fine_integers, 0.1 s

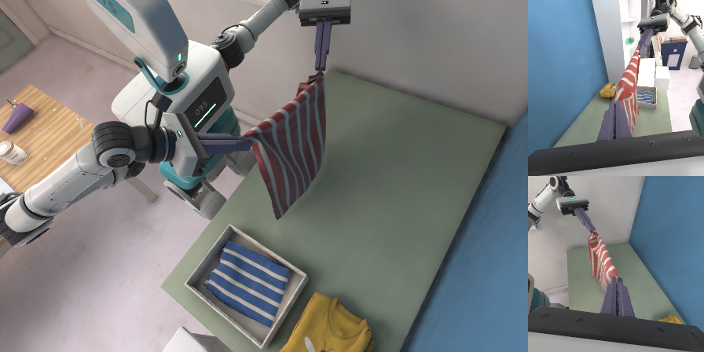R 417 -88 473, 34 69 -64, 90 -44 0, 2. L 418 222 431, 37 -83 -41, -91 -41 0, 2. Base. Camera 770 -321 1004, -43 30 -85, 80 57 -20
41675,-8837,47293,-21189,-13249,-9914,193,41818,22198,43060,18695,-12144,12173,204,0,0,0

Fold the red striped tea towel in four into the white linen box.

41688,-8838,47303,-21265,-13166,-9950,0,41831,22211,43062,18766,-12076,12223,0,-25,-10,2
